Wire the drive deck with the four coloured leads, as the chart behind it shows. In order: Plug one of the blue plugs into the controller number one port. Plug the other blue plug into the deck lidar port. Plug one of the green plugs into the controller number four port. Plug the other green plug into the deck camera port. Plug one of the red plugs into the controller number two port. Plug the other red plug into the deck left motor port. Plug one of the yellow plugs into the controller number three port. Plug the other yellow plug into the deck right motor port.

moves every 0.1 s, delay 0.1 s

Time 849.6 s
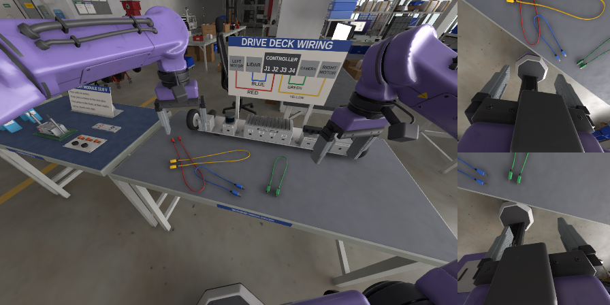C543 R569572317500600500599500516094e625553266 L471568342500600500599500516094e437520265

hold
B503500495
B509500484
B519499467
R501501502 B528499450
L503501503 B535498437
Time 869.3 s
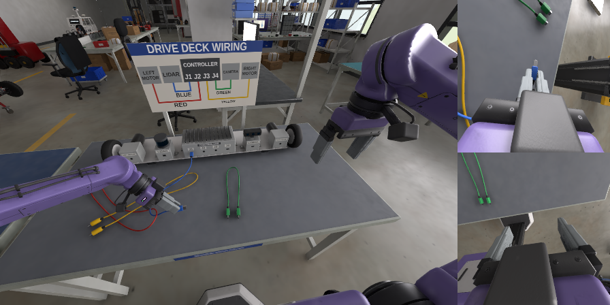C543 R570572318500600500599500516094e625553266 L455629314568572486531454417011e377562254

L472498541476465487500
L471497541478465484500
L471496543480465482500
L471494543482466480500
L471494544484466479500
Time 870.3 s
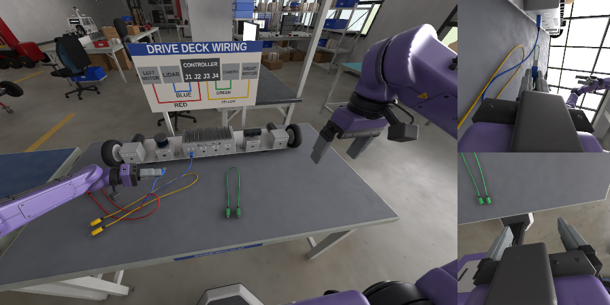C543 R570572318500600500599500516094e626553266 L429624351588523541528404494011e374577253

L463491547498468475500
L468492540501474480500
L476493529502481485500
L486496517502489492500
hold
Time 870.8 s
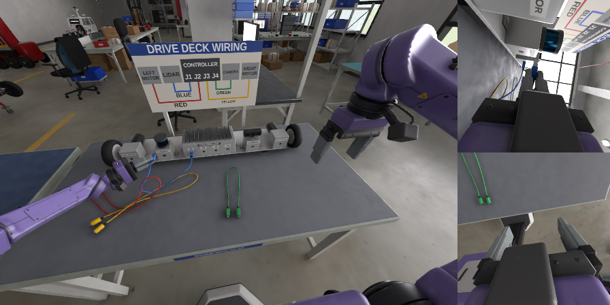C543 R570572318500600500599500516094e626553266 L417622367572501570501400500011e375584253

hold
hold
hold
hold
L504503500
L509508501
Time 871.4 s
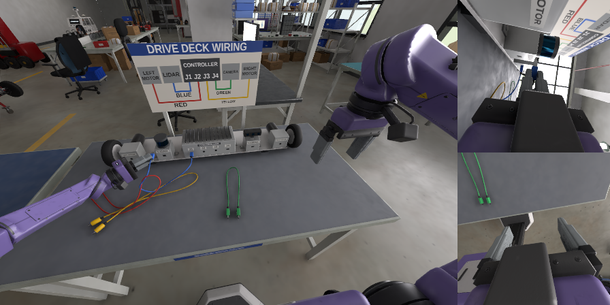C543 R570572318500600500599500516094e626553266 L416621367571500571500400500011e375584253

L516515502
L520520504500499500500
L521522506
L517519507
L512513507
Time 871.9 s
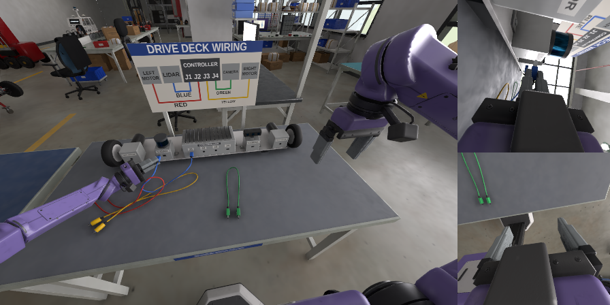C543 R569572318500600500599500516094e626553266 L423628369570500571500400500011e377588257

L506508506499499500500
hold
hold
hold
hold
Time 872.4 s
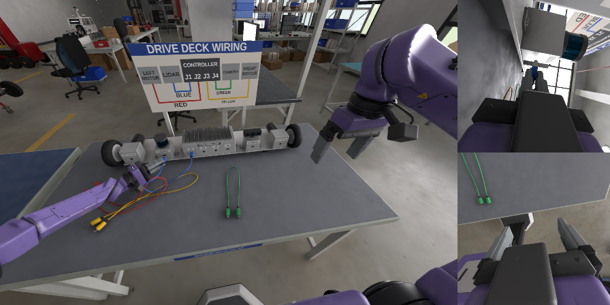C543 R570572318500600500599500516094e626553266 L425631371570501572500400501011e378589259

L500500501
L499500503501500499500
L499500504
L499500506
L499500506
L499500506
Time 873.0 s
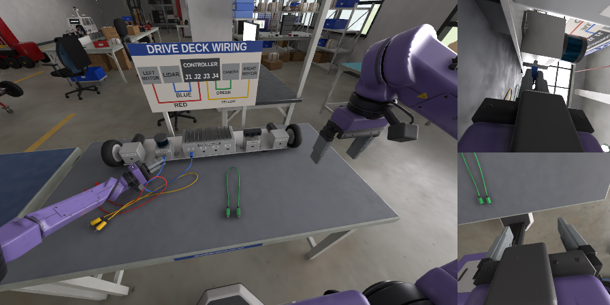C543 R570572318500600500599500516094e626553266 L425631373570499572500400500011e380590260

L499500506
L499500507
L499500508
L499500509
L499500509
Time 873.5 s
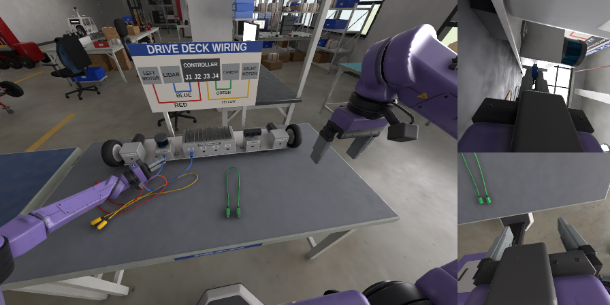C543 R570572318500600500599500516094e626553267 L425631375570499571500400500011e381590263

L498500511
L498499511
L499500510
hold
hold
